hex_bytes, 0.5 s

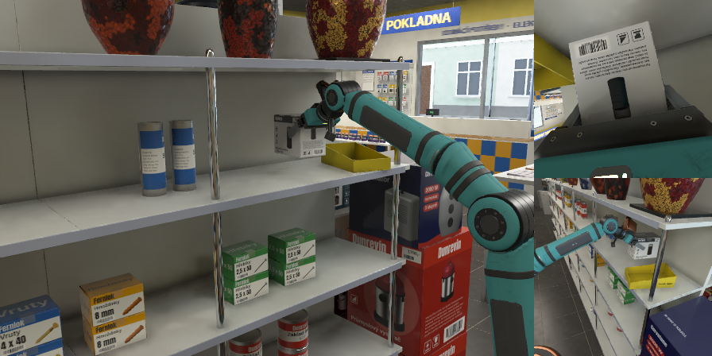R 122 148 1508, -43 53 73, -86 0 -50, 99. Camera 1510, 0 19 98, 100 2 0

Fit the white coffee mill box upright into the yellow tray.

7E168E78D87A7E5843303
